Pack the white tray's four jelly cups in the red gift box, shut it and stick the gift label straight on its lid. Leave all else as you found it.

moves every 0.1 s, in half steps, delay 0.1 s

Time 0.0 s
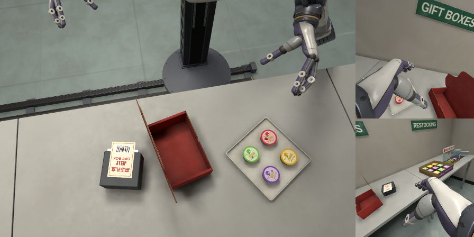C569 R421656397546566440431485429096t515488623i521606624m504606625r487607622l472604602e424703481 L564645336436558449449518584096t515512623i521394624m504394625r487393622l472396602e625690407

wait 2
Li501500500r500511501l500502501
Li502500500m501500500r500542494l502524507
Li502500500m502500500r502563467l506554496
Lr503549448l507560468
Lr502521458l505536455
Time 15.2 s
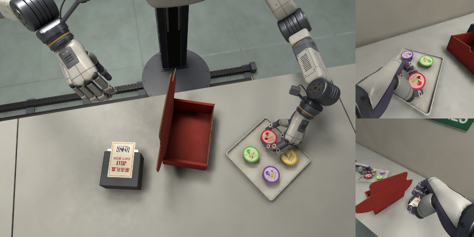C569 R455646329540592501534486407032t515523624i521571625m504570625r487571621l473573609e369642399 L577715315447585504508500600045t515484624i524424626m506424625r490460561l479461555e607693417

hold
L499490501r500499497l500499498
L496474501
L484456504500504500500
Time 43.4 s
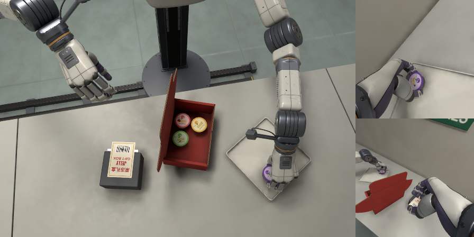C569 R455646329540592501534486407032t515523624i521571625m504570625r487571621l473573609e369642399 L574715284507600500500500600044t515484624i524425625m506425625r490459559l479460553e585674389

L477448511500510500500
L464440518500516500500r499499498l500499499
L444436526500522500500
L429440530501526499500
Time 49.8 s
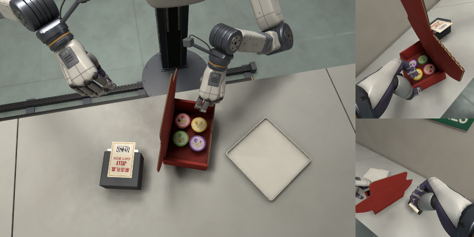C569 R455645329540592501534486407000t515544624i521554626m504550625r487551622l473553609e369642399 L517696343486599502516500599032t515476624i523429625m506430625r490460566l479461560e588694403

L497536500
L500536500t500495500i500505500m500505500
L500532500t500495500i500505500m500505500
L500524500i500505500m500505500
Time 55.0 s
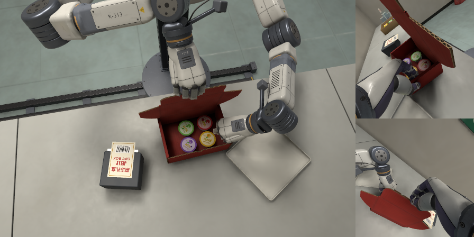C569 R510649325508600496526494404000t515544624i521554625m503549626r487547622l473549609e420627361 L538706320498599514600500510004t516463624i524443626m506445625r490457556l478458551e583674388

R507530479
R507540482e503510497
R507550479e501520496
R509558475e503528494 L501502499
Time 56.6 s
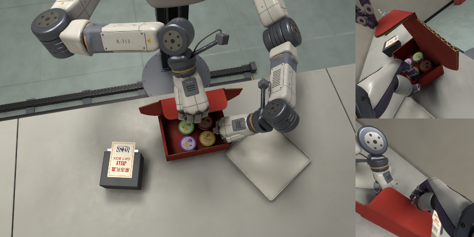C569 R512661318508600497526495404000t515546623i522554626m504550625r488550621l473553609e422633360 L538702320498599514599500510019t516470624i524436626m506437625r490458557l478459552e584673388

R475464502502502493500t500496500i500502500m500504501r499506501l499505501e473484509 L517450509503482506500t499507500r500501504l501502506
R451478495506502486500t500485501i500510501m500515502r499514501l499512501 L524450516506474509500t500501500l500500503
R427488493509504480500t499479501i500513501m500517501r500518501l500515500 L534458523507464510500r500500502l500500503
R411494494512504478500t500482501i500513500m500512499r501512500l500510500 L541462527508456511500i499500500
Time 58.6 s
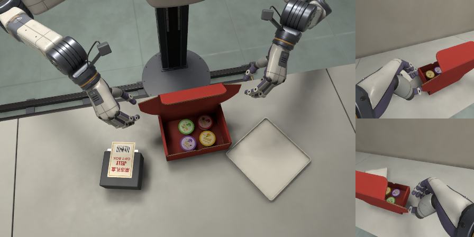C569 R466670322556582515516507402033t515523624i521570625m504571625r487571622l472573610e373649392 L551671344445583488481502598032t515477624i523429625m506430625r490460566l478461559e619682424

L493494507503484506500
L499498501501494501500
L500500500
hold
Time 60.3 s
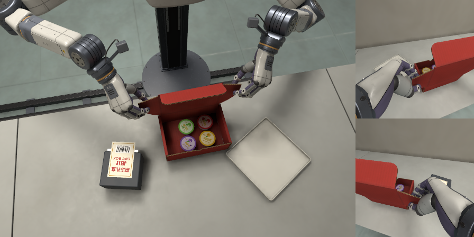C569 R473680330556582512511507401011t516533624i521560625m504558626r487558622l472559610e373652393 L544680345443582488480500598013t515468624i523438625m506442625r490460566l478461559e616687425

Rt499504500i500495500m500494500r500494500l500495500 Lt500496500i500504500m500505500
Rt500505500i500495500r500499500 Lt500496500i500504500m500505500
Rt500500499i500495500m500499499 Lt499496500i500504500m500504500
Rt501506498i500498499m500497498r500498499l501496500 Lt499496500i500504500m500500499
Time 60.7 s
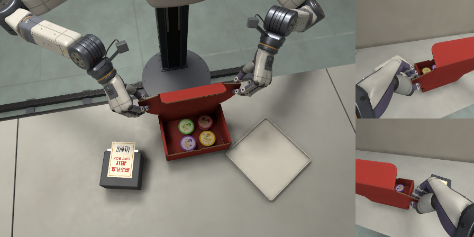C569 R473680330556582512511507401002t515536625i521554626m504553626r487554622l472553610e373652393 L544680345443582488480500598003t516463624i523443625m507447626r490460566l478461559e616687425

Rt502516494i500494497m500494497r501497499 Lt500501500i500504500m500500499
Rt503526490i500490495m501491496r501496498 Li500505500
Rt503527488i499488495m501490496r501496498 Lt500493498i500502499m499505498
Ri499489495m501490495 Lt501481494i498506497m499509496r500500497l501499498
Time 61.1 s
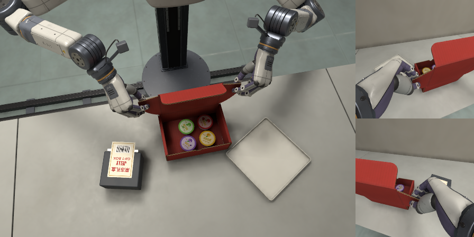C569 R473680330556582512511507401000t515539624i521551624m504553626r488553622l473550610e373652393 L544680345443582488480500598002t515464625i524447626m507447625r490460566l478461559e616687425

L500500500500502500500t503472488i497510494m499513493
R500500494500492500500i499488494 L501500496500510500500t503473488i497513494m499514493r500500497l501499497
R502500490500482500500 L502500490500518500500m497514492r500500497
R503500486501472501500 L503500486500528500500r500500497l500500498
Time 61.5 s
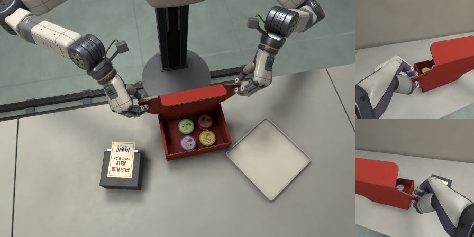C569 R473680330556582514515506401000t515539624i520552624m504552626r488552621l473550610e373652392 L544680345443582491484500599000t515460624i523447625m505448625r490460563l479460557e616686424

R503500483501468501500 L503500483500534500500r500500497l500500498
R506500483500464500500 L503500483500536500500r500500497l500500498
R504500485500462500500 L503500483500536500500
R506502483499462499500 L502500482499538501500m497512493r500499497l500499498
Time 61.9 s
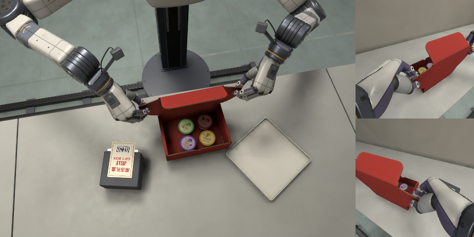C569 R474680327550582527539507408000t516540624i520552624m504552625r488550621l473550610e377654388 L545680342443582505509500600000t517460624i524447625m508449625r490460559l479460554e615685421

R507502482500462497500i500486494r500500501 L499500482497538503500
R510502482499462496500t502525489r500499500e532506467 L497502480496538504500
R513502482497462494500 L496502479496538504500t501472487m500509495r500499499l500499498
R516502482497464494500t501522490i500488494m500493496 L493502476496538504500
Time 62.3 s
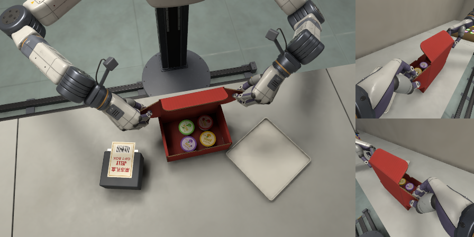C569 R475680324543581540563505422000t516539624i520552625m504551625r488549621l473550610e384656381 L545680338444581519536502593000t517461624i524446625m504451624r490459557l478459552e611684415

R521502482499464493500t501525488i500486493r500499500 L489502474494536506500
R529504481500462492500i500487494 L483504471496536507500t501472487r499498499
R534504481499462490500 L479506470497536508500
R538508482502466490500r500498499 L472508468498534510500
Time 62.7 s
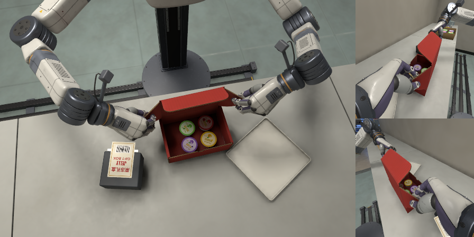C569 R478680320536579550581500442000t515539624i519551624m503550625r488549621l473550610e395659372 L543681333448579531559507581000t515461624i523447625m502450624r490457556l478458551e603682405

R543510484504470490500 L469510468500530511500t502472487m503512494
R543514484509478489500 L469514471501522513500t502473487i497511495m503514492
R540520484510488490500i501490496m502492496r501494497 L474518470504512513500
R531526481513498493500 L482526470510502513500i498509496m501518490
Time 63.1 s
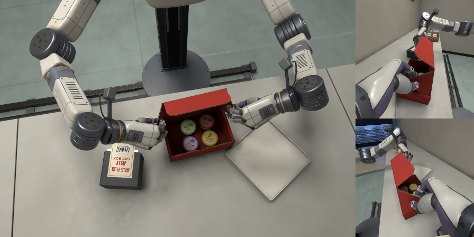C569 R486682316531574559591495458000t514538624i519550624m503552626r487553622l473550610e410661365 L538682327448574542573513568000t513460624i523449624m505445627r490457556l478458551e593679396

R524532479514508495500 L489530472511494511500
R514538478514514495500t503525489m501489494r502493497 L498536472511486511500t505474488m498520488
R509540478513516496500 L503538475510482510500
R505540482511516497500 L505536479507480507500
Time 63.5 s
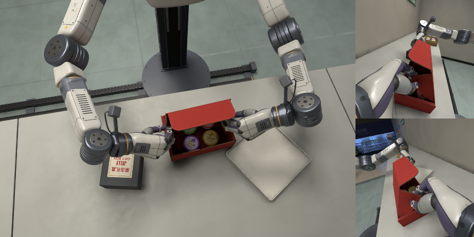C569 R489686312538566565588494454000t514539623i521551624m505554627r487552622l473550610e416664363 L537687322440566545569514571000t513461624i523449624m507444628r490457556l478458551e589680394

R503544480510516499500t504527488i499489495m499489494r501496498 L505540479506482506500
R503544480 L503540477t505472487i497511495m498518489
hold
hold
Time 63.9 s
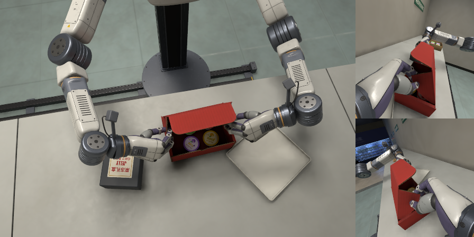C569 R489687311544562565585493448000t515539623i522552624m503554627r488552622l473550610e416666363 L538687321434563541563516576000t513461624i523447624m505444628r490457556l478458551e590681395

L495540483
R506540486 L495538483
R504530490500500506500 L495528489503494494500
R507520496496494507500 L494518494500494492500
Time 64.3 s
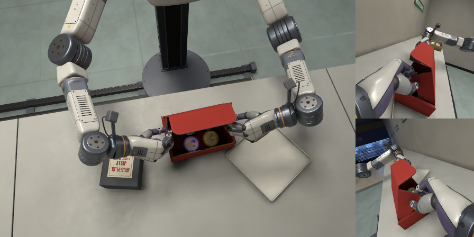C569 R489687311543563565586493449000t515539623i522552624m502554627r487552622l473550610e416665363 L538687321434563541563515576000t512461623i522448624m503444628r490457556l478458551e590682395

R510508502493488507500e501488496 L494508503497496491500
R514496509493482507500e511482495 L494496508494498491500
R520490514491480506500e519482490 L493492513493500490500
R524488519490478504500e524484490 L494488514493500493500
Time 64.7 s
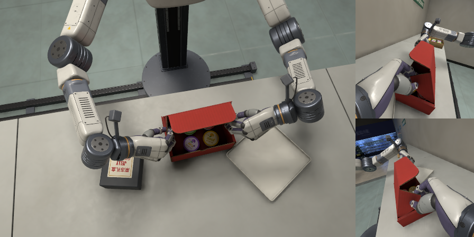C569 R490685312532568566592494461000t514539623i522550624m502555627r487553622l473550610e419662362 L538685322439568539564514575000t510460623i522450624m502444628r490457556l478458551e593682397

R524490516493480504500 L496492513494500494500
R521496510496484504500t506527488i498492496
R515500504499492501500
L496504499t510473488i499507497m503519489
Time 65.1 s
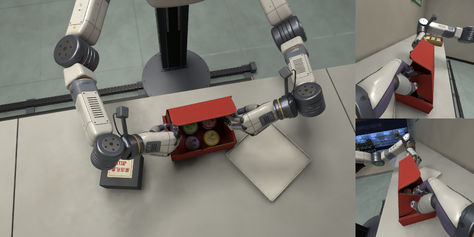C569 R493684314523571567596494473000t512538623i520550624m502555628r487554623l473550610e425659360 L538684324441571538565514574000t509460623i522451623m502444628r490457556l478458551e594682398

hold
hold
hold
Rt508527488r501492496
R506506500 L499504499t511472488
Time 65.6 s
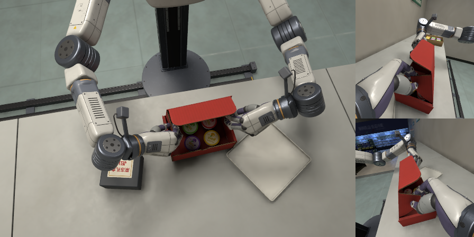C569 R493684315523571567596494474000t512538623i519550624m502555628r487555623l473550610e425659360 L538684324441571538565514574000t510460623i523451623m504444628r490457556l478458551e594682398

R507512493504504501500 L500512494503498503500
R510520487507506502500 L503520489504498504500
R509526483508510500500 L506528483507498507500
R507530482510518499500 L507530482508496509500
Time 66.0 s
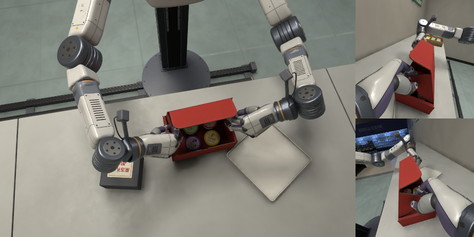C569 R494685313525568569596494471000t513538623i519550624m502555628r486553622l473550610e429660359 L539686322439569540565514575000t511460623i523450624m504444628r490457556l478458551e592682397

R503530483510524499500t509527488r502495498 L507530485506494509500
R500528486508528500500 L509526489504492507500t509473488i498510496
R500526489506530500500 L509524492504490504500
R503522492503526500500 L507518493503490503500
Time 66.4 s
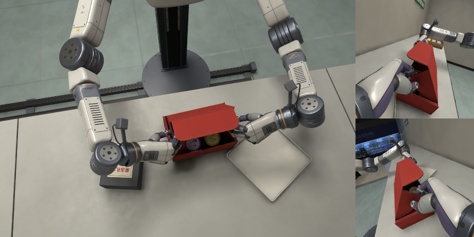C569 R493689310536563569590495457000t513539623i519552624m502556628r488548620l473550610e424664361 L541690320435563542562514577000t513460623i523448624m504444628r490457556l478458551e591682396

R504518496501516499500i501488495r500501500
L500510497i497513494
hold
hold
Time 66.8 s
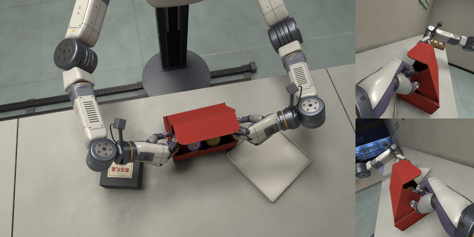C569 R493690309542561567586496450000t514539623i522553624m502556628r488548620l473550610e421666362 L542691320433562541560513579000t514460624i524448624m504444628r490457556l478458551e591683397

L497508497
Rt505518493i498491497m502490495 Lt506475489i496510496m501517490
Rt501505498i499497499m501497498 Lt506479491i496508497m501515491
Rt500499500i500501500m500501500r500501500l500501500 Lt506481493i497507497m503513492
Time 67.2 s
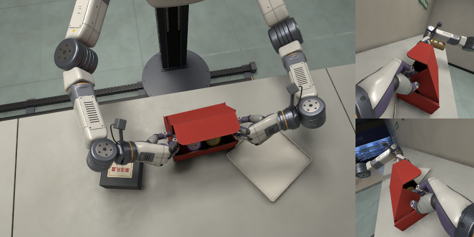C569 R493690309542561567586496450002t514539623i522554625m503556628r488549620l473550610e421666362 L542691320433562541560513579000t512460624i523448624m502444628r490457556l478458551e591683397

Rt500497500i501502499m499503499r500504500l500504500 Lt507483494i499506498m503512493
Rt500495500i501504499m499506499r500507500l500506500 Lt505485495i499506498
Rt501488501i500512500m500513497r500513501l499515500 Lt505486496
Rt502487501i499510501m502511497r499513502 Lt505487496m499511494
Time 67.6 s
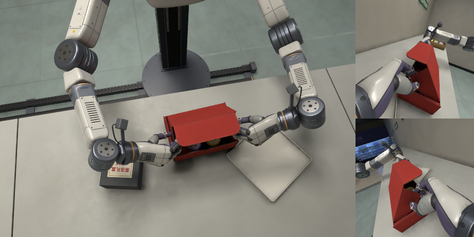C569 R494691309543562566586495449016t513532623i523560624m502564627r488557620l473558610e421667363 L542691319433562541560514579000t514461624i524446625m506444628r490457556l478458551e591683397

Rt502488501i498506501m502504498r499510502l501507500
R501500496497502503500t503487500i499507501m501504500r499511501l501509500
R502498484489502508500t502476499i499517500m500514500r500520500l500519500 Lt504488496i499506498m500510495
R502494470480502514500t501475498i500522500m500517500r500518501l499523499
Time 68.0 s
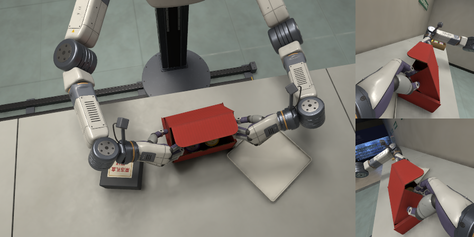C569 R494691308542565563585496448047t516512624i521574626m504575626r487574622l473574610e420666362 L541691319433562540560514579000t515460624i524446625m506445627r490457556l478458551e591683397

R501492458473504518500t499489500m500515500r500514500l500516499
R496490453471508519500t499501501i500508500m500508500r500509499e503462492
R484488460474516517500l500503499
R469484474480524514500l500502499
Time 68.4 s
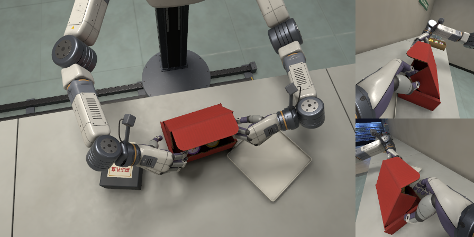C569 R493690298536581547583496444073t515502624i521590626m504590625r487590621l473590609e420659361 L541692319433562540560514579000t515460624i524446625m507445627r490457556l478458551e591684397

R463472494483532511500r500501500
R469456511480536511500l500501500
R480440528474536511500 Lt502489497m499509495
R491434537472536514500
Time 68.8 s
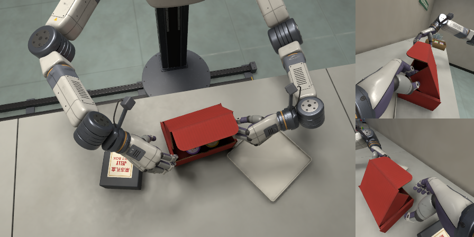C569 R486682299537589525567493426072t515503625i521590626m504590625r487591621l473593608e402654367 L541692319433562540560514579000t515460624i524446625m507445627r490457556l478458551e592684397

R501436541470536515500
R515444541470534515500
R535456542470534515500
R555468542471534517500e520462486
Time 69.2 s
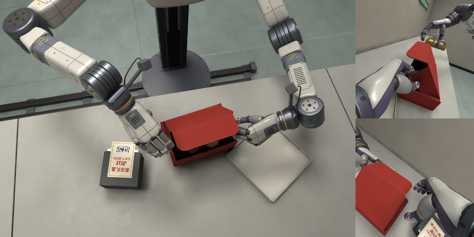C569 R489670306529595495547481414072t515503625i521590626m504590625r487591621l473592608e393645372 L541692319433562540560514579000t515460624i524446625m507445627r490457556l478458551e591684397

R572478539473534515500e550468468
R583486537473532512500e576476457
R591496534476528510500
R593502532481522510500
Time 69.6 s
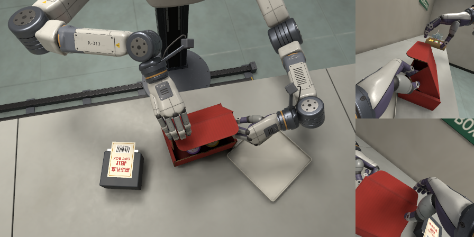C569 R505666314516594471530467410072t515503625i521590626m504590625r487591621l473592608e407640364 L541692319433562540560514579000t515460624i524446625m507445627r490457556l478458551e591684397

R584506527486518508500 Lt501490496
R568508521490512504500
R537506512494506503500e550494488
R511502503
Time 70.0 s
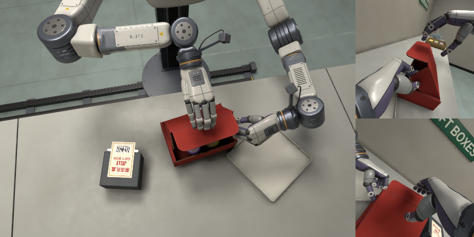C569 R519668318509592462523461411072t515503625i521590626m504590625r487591621l473592608e424639359 L541692319433562540560514579000t515460624i524446625m507445627r490457556l478458551e591683397

hold
hold
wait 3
R500502497
hold
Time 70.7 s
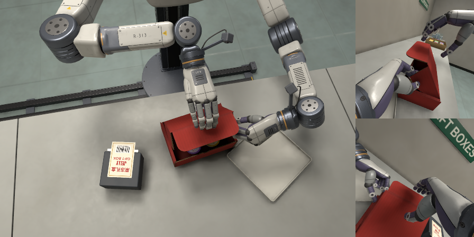C569 R519667318509592462523461411072t515503625i521590626m504590625r487591621l473592608e424638359 L541692319433562540560514579000t515460624i524446625m507445627r490457556l478458551e591683397

hold
hold
R497510491499494499500
R495520480499488499500
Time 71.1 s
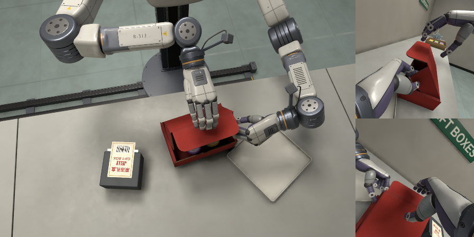C569 R519668317510592462524461411072t515503625i521590626m504590625r487591621l473592608e424639359 L541692319433562540560514579000t515460624i524446625m507445627r490457556l478458551e591683397

R495528474497488500500
R496530476497490500500 Lt500492498i499504499m499506497
R499526482499494499500 Lt500497499i500501499m500502499
R502518487 Lt500501500i500499500m500499500
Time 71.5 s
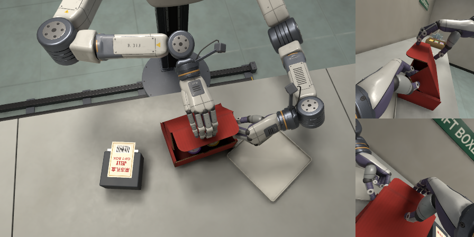C569 R518674312513591462530459414072t515503625i521590626m504590625r487591621l473592608e420643360 L541692319433562540560514579000t515460624i524446625m507444627r490457556l478458551e591683397

R503510494 Lt500503500i500497500m500497500
R501504499 Lt500505500i500495500m500495499
Lt500513500i500488500m499487498r500502504l501502504
Rt500501500 L500500497i500491500m499491498r500501504l500501503
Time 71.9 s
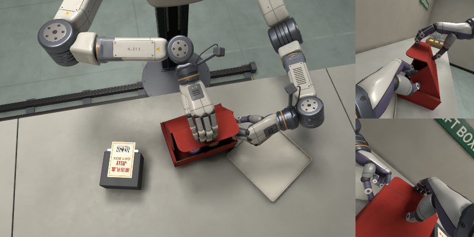C569 R518675312514591462530459414072t515503625i521590626m504590625r487591621l473592608e420644359 L541692319433562540559514579014t515467624i524439625m507437626r490457557l478459551e591684398

Lt500506500r500502507l501502506
L501498496499500499500m500501500r500501504l500501503
L507496490496496493500i499500500m500501500r500499503l500500503
L510494482492492486500r500500502l500500502
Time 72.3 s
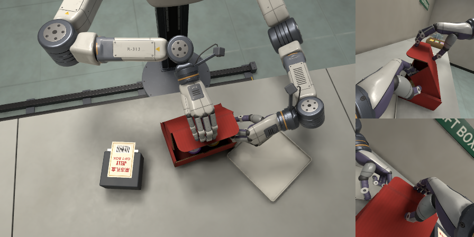C569 R518675312514591462530459414072t515503624i521590626m504590625r487591621l473592608e420644359 L542692318433564538559514580025t515473624i524434625m506433625r490459563l478460557e592683397

L516492473488486476500r500500502
R501502499501500501500 L522492468485482470500l501500501
R501508499508500503500 L533490474486478472500r500500501l501500501
R500516497517500506500 L541492485486476477500r500501501
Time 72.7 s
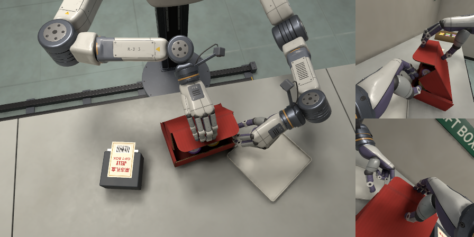C569 R518676312513592464531462413072t515503624i521590626m504590625r487591621l473592608e421644359 L547690312443579524551511585024t515473624i523434625m506433625r490459565l479460559e596679398

R501526496524500507500e514490497 L544492505483478486500e552510542
R503532494528500509500 L541488525479484493500r500501501
R503536494530500510500 L531480537470494495500
R501538496530500510500 L521474541463504494500
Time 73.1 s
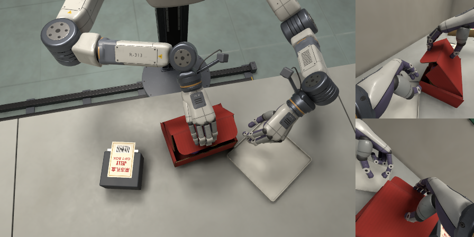C569 R518681312507598480532479408073t515503624i521591626m504591625r487591621l473592608e423642359 L555688314448585507542519589024t515473624i523434625m506433625r490460566l479461559e604681405

R500542497525500509500m501499500 L515472544458510491500
R500540500521500507500 L513472545458512491500
R500536500517500506500 L515472547458512491500
R500530503514500506500i500498500m500498500 L513474545459510492500
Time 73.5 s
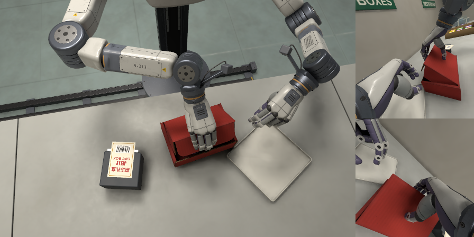C569 R518689312501600499533499406073t515503624i521592625m504592625r487591621l473592608e428644358 L558682324454586480550544574024t515473624i523434625m506433625r490460566l479461559e613687420

R500518503 L512478538465508492500
Rm500497500 L509484530472508494500
Rt501501500i499497500 L504490516483506497500
hold
